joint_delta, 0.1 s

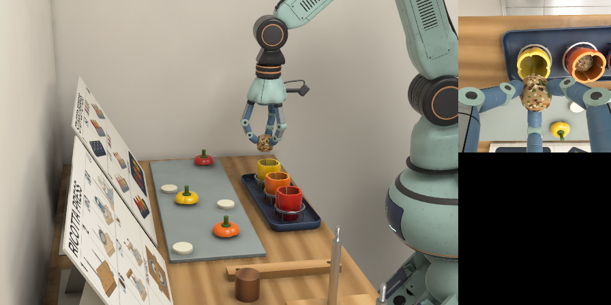R joints -4 6 117 -1 48 -65, 382 26 136, 0 0 -100, 34 94 0, 31, tips 0 -23 146, 21 12 146, -21 12 146. Torso joints 253. Camera 482 1495 616, -1 -94 -33, -100 0 2

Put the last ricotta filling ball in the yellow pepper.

R502503512501486498486t500507497i491495496m510495496
